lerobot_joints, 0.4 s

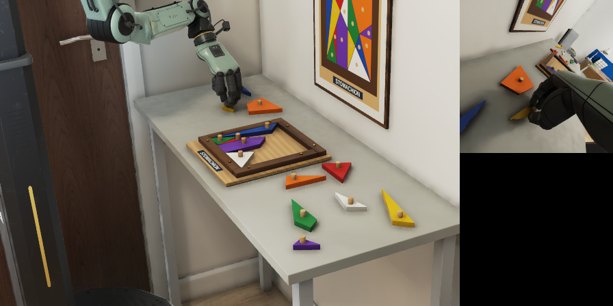R joints -28 11 75 -34 -101 111, 509 93 33, -1 1 -100, 8 -100 -1, 15, tips 19 39 148, 31 73 150, 8 72 150, -13 48 80. Torso joints 803. Base. Camera -394 -1739 834, 40 81 -43, 88 -47 -6
{"j1.pos": -27.9, "j2.pos": 11.2, "j3.pos": 74.8, "j4.pos": -33.7, "j5.pos": -100.5, "j6.pos": 111.4, "grip.pos": 13, "thumb_x.pos": 19.5, "thumb_y.pos": 38.8, "thumb_z.pos": 148.3, "index_x.pos": 30.5, "index_y.pos": 73.3, "index_z.pos": 149.7, "middle_x.pos": 8.3, "middle_y.pos": 71.8, "middle_z.pos": 149.7, "ring_x.pos": -13.0, "ring_y.pos": 48.0, "ring_z.pos": 80.1, "t1.pos": 802.5, "forward.pos": 0.0, "left.pos": 0.0, "turn_left.pos": 0.0}

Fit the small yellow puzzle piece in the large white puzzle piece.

{"j1.pos": -27.9, "j2.pos": 11.2, "j3.pos": 74.2, "j4.pos": -33.6, "j5.pos": -99.9, "j6.pos": 111.8, "grip.pos": 3, "thumb_x.pos": 19.6, "thumb_y.pos": 44.1, "thumb_z.pos": 148.4, "index_x.pos": 30.6, "index_y.pos": 66.8, "index_z.pos": 149.7, "middle_x.pos": 8.3, "middle_y.pos": 63.7, "middle_z.pos": 149.7, "ring_x.pos": -13.0, "ring_y.pos": 48.5, "ring_z.pos": 79.7, "t1.pos": 802.6, "forward.pos": 0.0, "left.pos": 0.0, "turn_left.pos": 0.0}
